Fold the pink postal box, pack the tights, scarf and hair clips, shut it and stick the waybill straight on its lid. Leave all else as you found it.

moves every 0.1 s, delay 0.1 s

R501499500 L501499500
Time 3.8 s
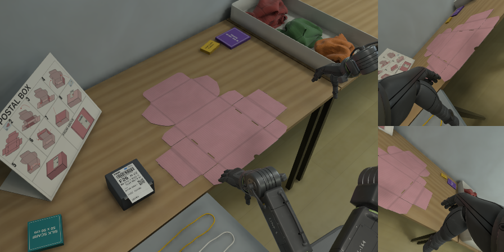C548 R618714489500600500450500587080t513490603i518589604m503590605r489590602l476588586e701648488 L540745407500600500550500413080t513510603i518411604m503410605r489410602l476412586e583725324

R501497500 L501497500
R501492500e499492500 L501491500e500492500
R502483499e499483500 L501483499e500483500
R502474499e500475500 L501474499e500475500
R502467499e501472499 L502467499e499472501
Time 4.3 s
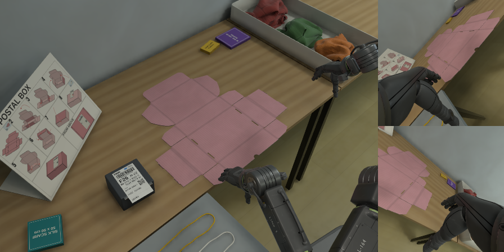C548 R618711489500600500450500587080t513490603i518589604m503590605r489590602l476588586e701644488 L540741407500600500550500413080t513510603i518411604m503410605r489410602l476412586e583721324

R502467500e501472499 L502467500e498472501
R501470500e500473500 L501469500e498472501
R501471500e500473500 L501471500e499472501
R501472500e499473500 L501472500e500473500
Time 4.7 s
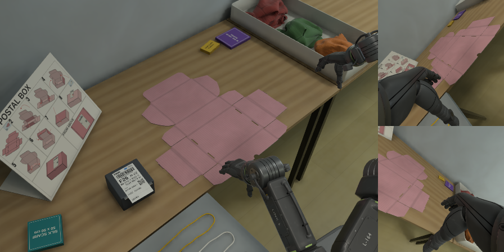C548 R618701489500600500450500587080t513490603i518589604m503590605r489590602l476588586e702635487 L540731407500600500550500413080t513510603i518411604m503410605r489410602l476412586e583712325

R501472499e499473500 L502472500e500473500
R502473499e499473500 L502472500e500473500
R502473499e499473500 L502472499e500472500
R502476500e498474501 L501475499e501473499
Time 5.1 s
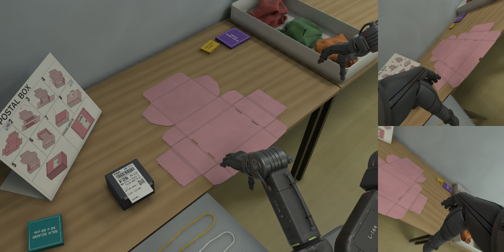C548 R618692489500600500450500587080t513490603i518589604m503590605r489590602l476588586e702626487 L540722407500600500550500413080t513510603i518411604m503410605r489410602l476412586e583703325

R501482500e497478501 L501482499e502477499
hold
hold
L501498500
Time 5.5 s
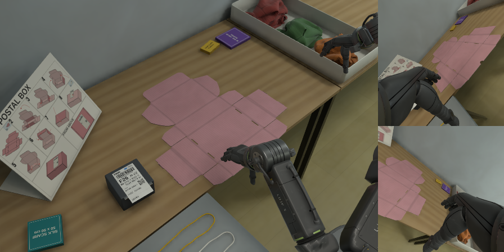C548 R618687489500600500450500587080t513490603i518589604m503590605r489590602l476588586e701620488 L540717407500600500550500413080t513510603i518411604m503410605r489410602l476412586e583697324

hold
hold
B501503503
B504513513
B508527527
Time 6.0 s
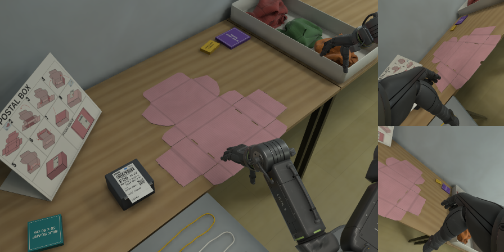C548 R617686489500600500449500586080t513490603i518589604m503590605r489590602l476588586e697620487 L539717406500600500551500414080t513510603i518411604m503410605r489410602l476412586e582697322

B511539539
B512544545
B512543543
B510536535
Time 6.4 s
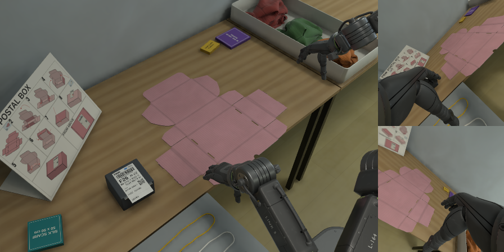C548 R589687476501600500440500580080t513490603i518589604m503590605r489590602l476588586e669620484 L521718385500600500560500420080t513510603i518411604m503410605r489410602l476412586e574697306

B506523523
hold
hold
hold
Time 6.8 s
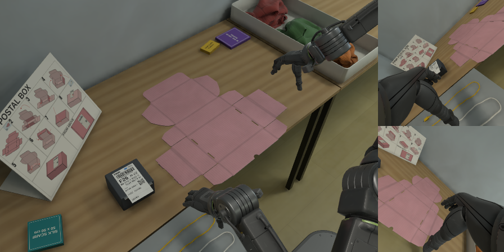C548 R577686468500600500436500576080t513490603i518589604m503590605r489590602l476588586e660620482 L515717373500600500565500424080t513510603i518411604m503410605r489410602l476412586e572697300

hold
hold
hold
hold
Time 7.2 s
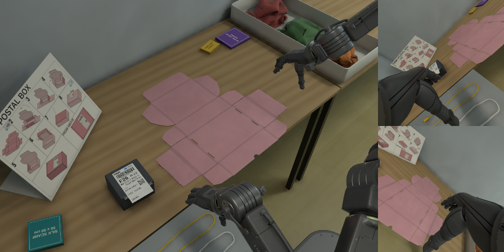C548 R577687468500600500436500576080t513490603i518589604m503590605r489590602l476588586e659620482 L515717374500600500565500424080t513510603i518411604m503410605r489410602l476412586e572697300

hold
hold
hold
hold
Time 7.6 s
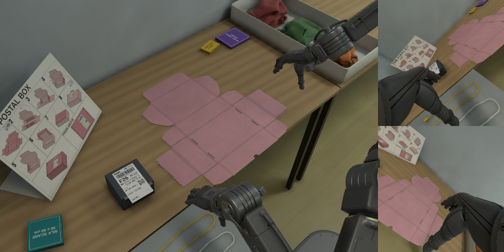C548 R578686469500600500436500576080t513490603i518589604m503590605r489590602l476588586e660620482 L515717374500600500565500424080t513510603i518411604m503410605r489410602l476412586e572697300

hold
hold
hold
R500499500500499500500
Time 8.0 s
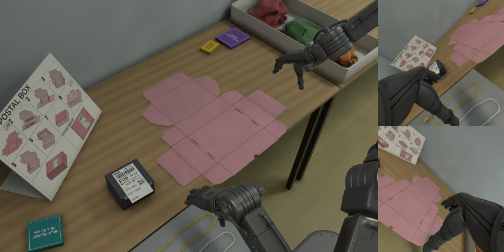C548 R578686469500600500436500576080t513490603i518589604m503590605r489590602l476588586e660620482 L515717374500600500565500424080t513510603i518411604m503410605r489410602l476412586e572697300

R495499499499496501500e496506505
R488500497498492501500e493515512
R479499497497487502500e489525520
R471499500497483503500e486537526
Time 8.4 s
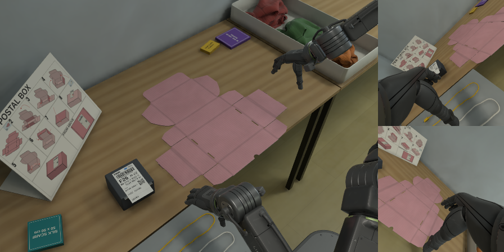C548 R575686468500600499432501573080t513490603i518589604m503590605r489590602l476588586e658624485 L515717374500600500565500424080t513510603i518411604m503410605r489410602l476412586e572697300

R465499506496480506500e484548531
R461501515496479507500e485560535
R461505529496480509500e488571536
R464513546497483509500e492581534
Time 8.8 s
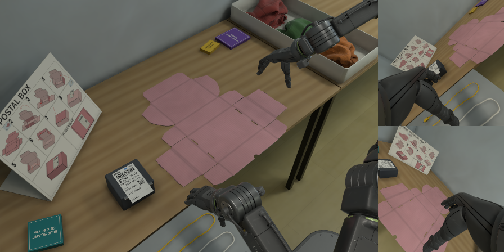C548 R563686470496600494417500556080t513490603i518589604m503590605r489590602l476588586e653641495 L515717374500600500565500424080t513510603i518411604m503410605r489410602l476412586e572697300

R471525564499488509500e495589529
R482541581e501592523
R496558592502498503500e508594516 Le499499500
R511576598503501499500e515592509
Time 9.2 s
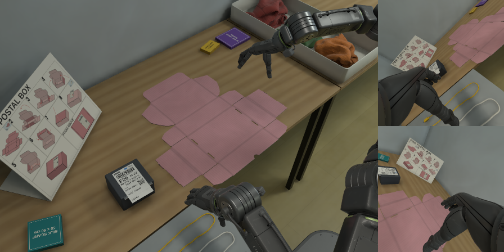C548 R553694490489599491411494544080t513490603i518589604m503590605r489590602l476588586e652669503 L515717374500600500565500424080t513510603i518411604m503410605r489410602l476412586e572697300

R527589596503503495500e519585503
R540597588503505491500e523577497
R549597574503505489500e523568493
R552589559503504488500e522556491
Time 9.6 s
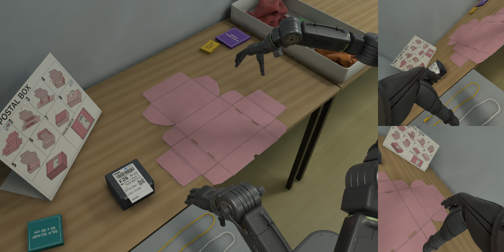C548 R561722520495600493412498547080t513490603i518589604m503590605r489590602l476588586e659695504 L515717374500600500565500424080t513510603i518411604m503410605r489410602l476412586e573697300

R547574543502503489500e519542491
R537553528502502491500e513528493
R524531516
hold
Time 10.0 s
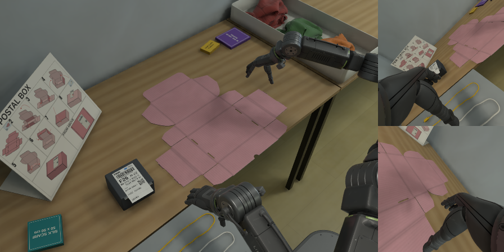C548 R575745534506600495413508549080t513490603i518589604m503590605r489590602l476588586e664706501 L515717374500600500565500424080t513510603i518411604m503410605r489410602l476412586e573697300

hold
hold
hold
hold
hold
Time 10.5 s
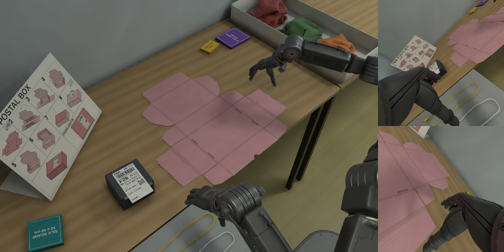C548 R577747535507600496414508550080t513490603i518589604m503590605r489590602l476588586e665707501 L515717374500600500565500424080t513510603i518411604m503410605r489410602l476412586e573697300

R502499499
hold
hold
R502499500
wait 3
L501500500
L500501501501500499500e498504502
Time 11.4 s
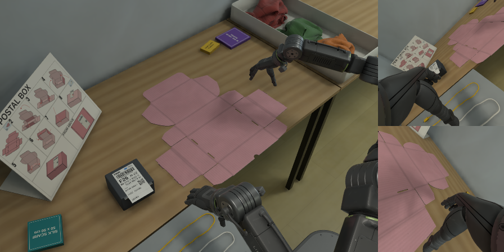C548 R577747535507600496414508550080t513490603i518589604m503590605r489590602l476588586e665707501 L515717374500600500565500424080t513510603i518411604m503410605r489410602l476412586e573697300

L498504503502500498500e496506504
L496507506504499497500e495512507
L494512510505499496500e493516510
L493516514506499495500e491521514
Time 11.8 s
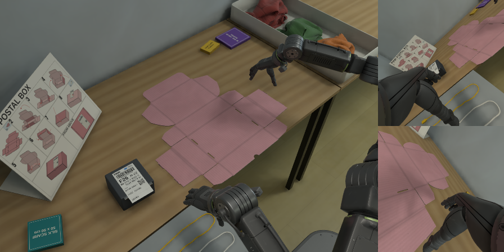C548 R577747535507600496414508550080t513490603i518589604m503590605r489590602l476588586e665707501 L514719376503600503565501424080t513510603i518411604m503410605r489410602l476412586e571700302

L491519520507500494500e488524518
L490522526508501493500e485526522
L489524533509502492500e482528527
L489525541509503491500e479528532
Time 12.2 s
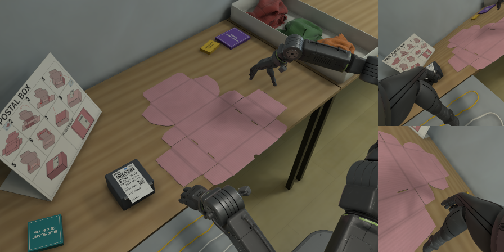C548 R577747535507600496414508550080t513490603i518589604m503590605r489590602l476588586e665707501 L510726384511599511565501424080t513510603i518411604m503410605r489410602l476412586e567708308

L490525548508504491500e475527538
L491524556507505492500e472524543
L493521562505507493500e470520547
L494517566504509495500e469515550
